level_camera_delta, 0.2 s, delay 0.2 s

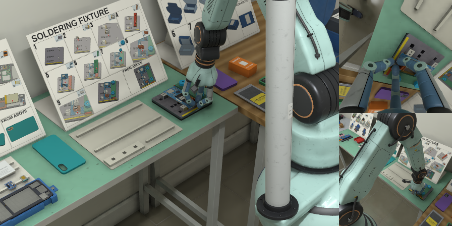R 91 1002 1435, -11 99 9, -66 -14 74, 8, tips 0 -11 146, 11 6 147, -10 6 146. Base. Camera 1841, 0 59 81, 100 -1 0

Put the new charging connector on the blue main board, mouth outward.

R501495496500496499501t500500500i500500500m499501500
